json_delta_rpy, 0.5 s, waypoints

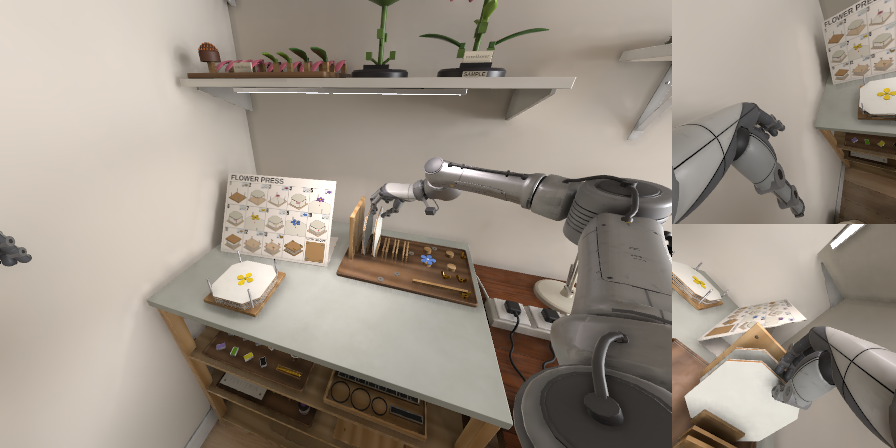R 727 -511 172, 47 11 -88, 64 64 42, 17, tips 16 34 135, 25 67 135, 7 67 135, -11 43 72. L 602 298 306, 0 0 -100, -100 0 0, 104, tips 9 10 133, 25 -112 135, 6 -113 135, -11 -113 131. Base. Head -27 30. Camera 136 -42 558, 77 -39 -51, -45 -89 0

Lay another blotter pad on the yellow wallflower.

{"right": {"position": {"x": -0.4, "y": -0.3, "z": -12.0}, "thumb": {"thumb_x": -0.2, "thumb_y": 0.2, "thumb_z": -0.6}, "index": {"index_x": 0.0, "index_y": -0.5, "index_z": -0.5}, "middle": {"middle_x": -0.4, "middle_y": -0.5, "middle_z": 0.4}, "ring": {"ring_x": 0.0, "ring_y": -0.1, "ring_z": 0.3}}, "left": {"position": {"x": 0.1, "y": -0.2, "z": 0.0}}}
